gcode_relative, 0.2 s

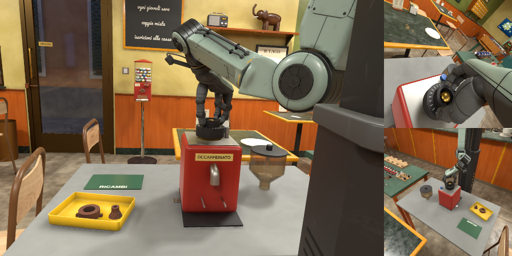R 471 247 280, 0 0 -100, 75 -66 0, 53, tips 19 19 149, 32 91 151, 9 91 150, -14 51 68. Camera -325 216 418, 97 11 -21, 12 -99 5

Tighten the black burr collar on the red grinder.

G91 G1 X0.3 Y0.5 Z-0.3 A0.0 B-0.2 C6.8 S53.1
M100 (thumb) 0.0 -1.3 0.2
M100 (index) 0.4 1.0 0.2
M100 (middle) 0.1 1.0 0.3
